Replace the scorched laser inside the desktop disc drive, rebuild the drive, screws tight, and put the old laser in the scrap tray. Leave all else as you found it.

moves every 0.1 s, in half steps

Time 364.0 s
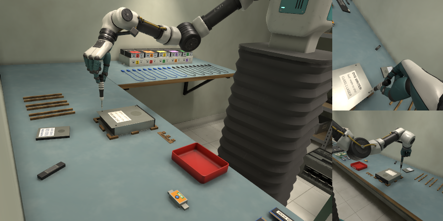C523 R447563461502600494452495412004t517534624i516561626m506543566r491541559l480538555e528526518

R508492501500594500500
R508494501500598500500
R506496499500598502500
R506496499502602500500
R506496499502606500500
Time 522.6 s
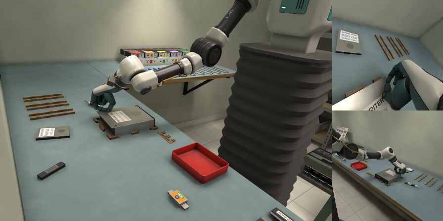C523 R447597461495600502406494535000t518537605i519553607m507543568r490541560l479541555e544535489

Rl501499500
hold
R502498500l501499499
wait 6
R502496500
hold
hold
R502496500500474500500
R500496500500446500500
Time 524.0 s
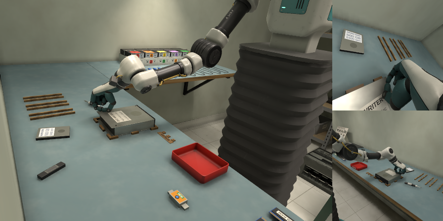C523 R447597461495600501403495523000t518537605i519553607m507543567r490541560l479539554e544536490

R500496502500434500500
R500496502500432502500
R500496500500432502500
R500496498500432500500
R500496498500432500500
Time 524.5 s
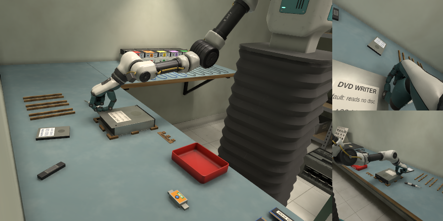C523 R447597461495600499407495463000t518537605i519553607m507543567r490541560l479539554e545539503

R500496498500432500500
R500496500498432500500
R500496500498436500500
R500496500498460500500
R502496498500484500500
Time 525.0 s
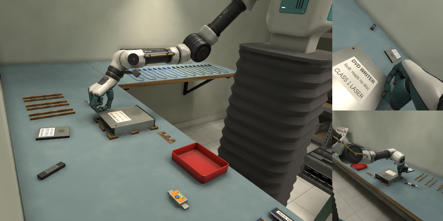C523 R447597460496600496435494425000t518537605i519553607m507543567r490541560l479539554e537534509

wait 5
R502498498
hold
hold
Rl500499500
R502496500
hold
hold
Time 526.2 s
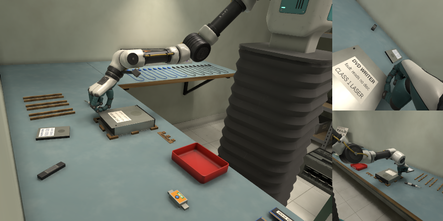C523 R447597460496600496435494424000t517537605i519552607m507543567r490541560l479538554e537534509

R502494500
R500492500
hold
R502494500500500500500
R502494500
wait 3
R504496501
hold
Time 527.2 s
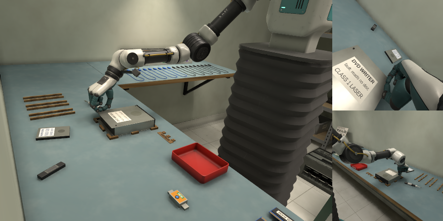C523 R447596460496600496435494424000t518537606i519552607m507543567r490541560l479538554e536534509

hold
hold
hold
R506496501
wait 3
Rt500496501i499507500m500500505r500499506l500501503
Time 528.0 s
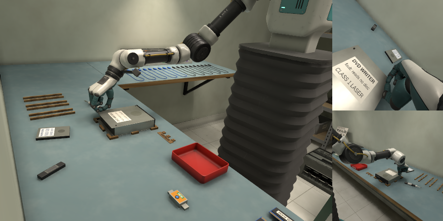C523 R447596460496600496435494424000t518538605i519553607m507543567r490541560l479538554e537534509

Ri499509500
Ri499507501m500500505l500500503
Rt500499500i500501500
Ri500499500m499500502l500500502
hold
Ri500499500
Rl501501501
hold
R502494500
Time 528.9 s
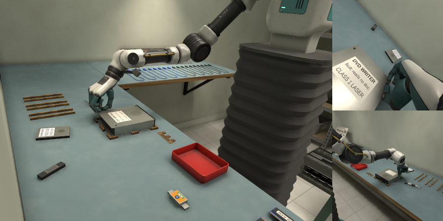C523 R447596460496600496435495424003t518534606i518560608m506543574r490540566l479539560e537534509

R502492500
R502490500
hold
hold
hold
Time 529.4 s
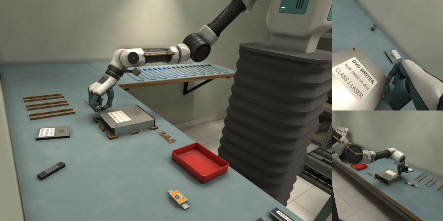C523 R447596461496600496435494424003t518534606i518560608m506543574r490540566l479539560e537534510

R504496501500526500500
R504496501500554500500
R506496499500566500500
R504496499500568502500
R504496501500568502500
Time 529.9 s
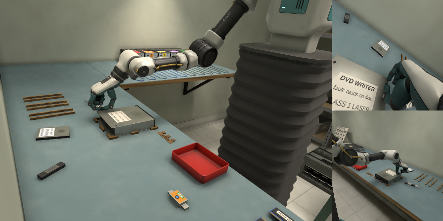C523 R447596461495600498407494464003t518534606i518560608m506543574r490540566l479539560e544538506

R504498501500568500500
R502496500500568500500
R502496500502568500500
R504496501502566500500
R504496499500562502500
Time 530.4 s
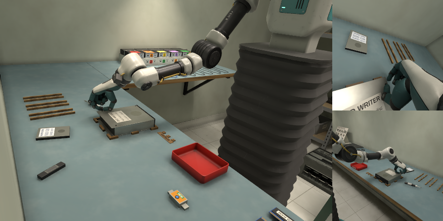C523 R447596461495600501403495523003t518534606i518560608m506543574r490540566l479539560e545537494

R504496499500540502500
hold
hold
R502496500500500500500
hold
hold
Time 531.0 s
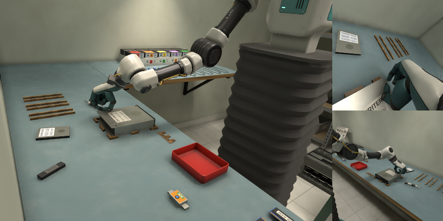C523 R447596461495600502406494535003t518534606i518560608m506543574r490540566l479539560e544535489

hold
hold
R504498501
R504502501
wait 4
R502496498
hold
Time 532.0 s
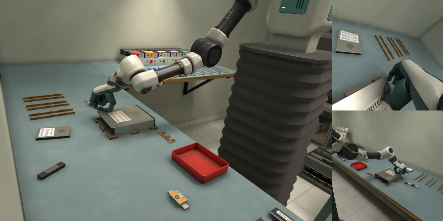C523 R448596461495600502406494535003t518534606i518560608m506543574r490540566l479539560e544535489

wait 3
R502496500
hold
hold
R502494500
hold
hold
R502496502
hold
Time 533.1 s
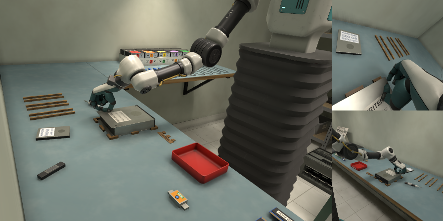C523 R447596461495600502406494535003t518534606i518560608m506543574r490540566l479539560e544535489

R502496500
hold
hold
R502498498
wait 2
R504496501
hold
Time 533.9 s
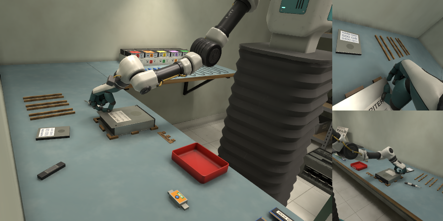C523 R447596461495600502406494535003t518534606i518560608m506543574r490540566l479539560e544535489

hold
R502496500
R502498500
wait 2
Rt500504500i500495500
hold
Ri500495500
Rt500498500i501495500
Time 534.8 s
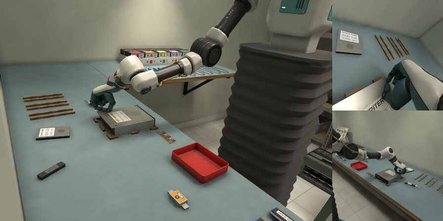C523 R447597461495600502406494535000t517537606i519555608m506543574r490540566l479539560e544535489

R502498500i500499499
Rt500501499i500498498m500501498r500500498l500500498
Rt500504498i500497498m501500497r500500497
Rt500504499m500500497r500500497l500500497
Rm500500497r500500497
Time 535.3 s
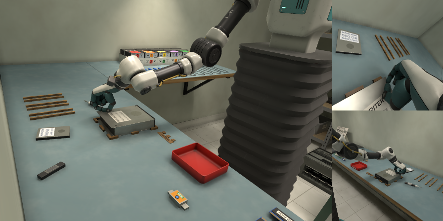C523 R447597461495600502406494535000t517537605i519552607m506543571r490540563l479539557e544535489

Rm500500497r500500497l501501498
Rm500500497r500500497l501501498
Rm500500497l501499499
hold
Rl501499499
Rl501499499
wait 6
R502496500
hold
hold
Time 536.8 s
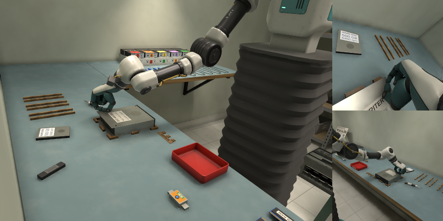C523 R447597461495600502406494535000t517537605i519552607m506544566r490540560l480538554e544535489

R502496500500474500500
R502496500500446500500
R502496500500434500500
R500498500500434500500
R500498500500432500500
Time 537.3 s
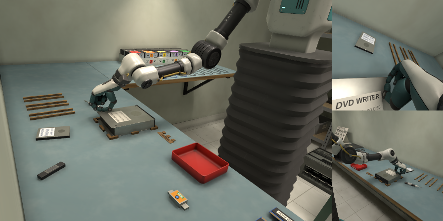C523 R447597461495600500400495493000t518537605i519553607m506544566r490540560l480538554e545539498

R500496500500432500500
R500496500498432500500
R500496500498432500500
R500496500500432500500
R500496500500438500500t499501500
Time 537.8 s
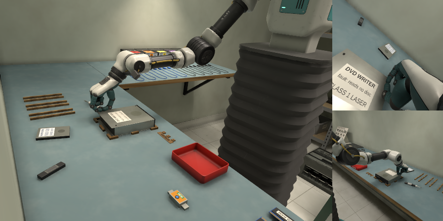C523 R447597460496600497423495437000t519538605i519553607m506544566r490540560l480538554e540536508

R500496500498460500500
hold
hold
R502496500500500500500
hold
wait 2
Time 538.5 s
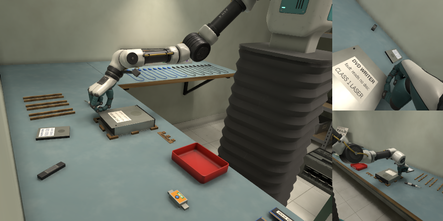C523 R447596460497600496435494424000t518537606i519552607m506544566r490540560l480538554e536534509

hold
R502494500
R502492500
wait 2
Rl500499500
Rl500499500
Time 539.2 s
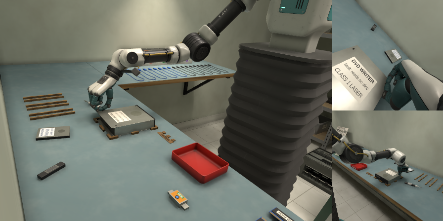C523 R447596461497600496435495424000t517538606i519551606m506543566r490540560l479537554e536534509

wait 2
Rl500501500
Rt501497501i499508502m500500508r500501505l500502505
Rt501496501
Rt500497500
Rr500500502
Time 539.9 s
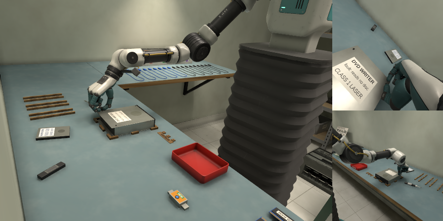C523 R447596460497600496435495424002t518534606i518559608m506543574r490541565l479539559e536534509

hold
Rr500499501
hold
hold
hold
R504498501
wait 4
R502498500
hold
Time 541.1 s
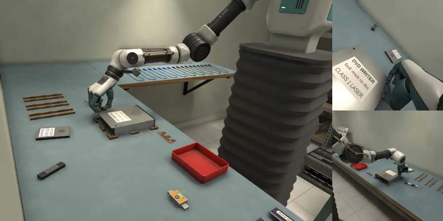C523 R447596461497600496435495424002t517534606i518559608m506543574r490540566l479539559e536534509

hold
hold
R504496501
R504498501
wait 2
R502494500
hold
R502494498
R504496499
hold
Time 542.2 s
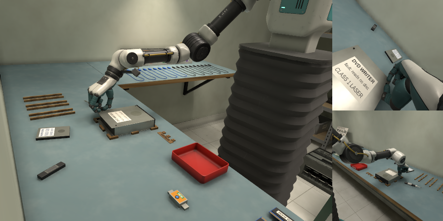C523 R447596460497600496435495424002t517534606i518559608m506543574r490540566l479539559e536534509

R504496499
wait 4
R502498500
hold
hold
R504496501
hold
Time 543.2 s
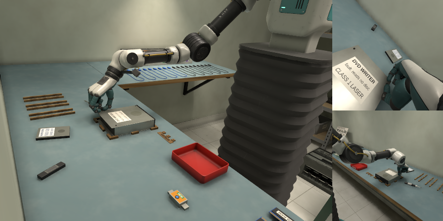C523 R447597460497600496435494424002t517534606i518559608m506543574r490540566l479539559e536534509

hold
R502498500
Ri499501499
hold
Ri500501500
Rt500500501
hold
Rt500504501i500495500
hold
Ri501495500
Rt500497500i501495500
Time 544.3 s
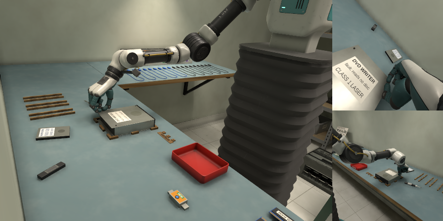C523 R447597460497600496435495424000t518537607i519555608m506543574r490540566l479539559e536534509

Rt500498500i500499500
Rt500500498i500499498m500500498r500500499l500500499
Rt500502498i500499498m500500497r500500497l500500497
Rt500504499i500497499m500500497
Rm500500497r500500497l501500497
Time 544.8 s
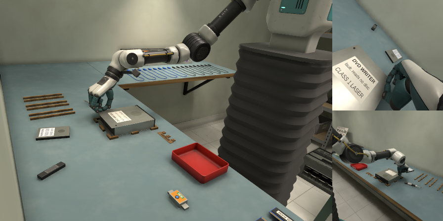C523 R447597460497600496435495424000t517537605i519553606m507544572r490540563l479539557e536534509

R504498499m500500497r500500497l501501498
Rt501503499m500500497r500500497l501501498
Rt501503499i501497499m500500497r500500497l500500498
Rm500500497r500501498l500500498
Rm500500497l500501498
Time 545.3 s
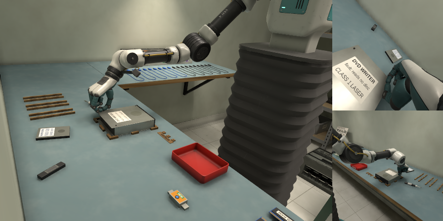C523 R447597460496600496435494424000t517538605i520552607m507544567r491540559l479540553e536534509

hold
Rm500501499r499501499l500501499
hold
Rl501499500
Rr500501499
hold
Rl501500501
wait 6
R502496500
hold
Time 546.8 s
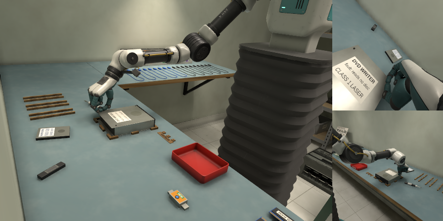C523 R447597460497600496435495424000t517538606i520552607m507545565r490542558l479540553e536534509

R504496499
hold
hold
R502494500
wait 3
R502492500
hold
R500492500
